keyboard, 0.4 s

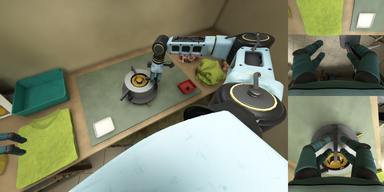R 67 509 434, -5 100 -3, -4 -3 -100, 21, tips 18 -19 131, 19 19 131, -19 19 131, -19 -19 131. L -407 350 13, 2 100 1, 89 -2 46, 62, tips 19 39 131, 19 -39 131, -19 -39 131, -19 39 131. Base. Head -34 59. Camera 664, 0 86 51, 100 0 0

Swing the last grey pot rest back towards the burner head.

R> a29 r54 s18 i1 q10 z4 thumb 0 -2 0 index 0 1 0 middle 0 1 0 ring 0 -1 0 L> x1
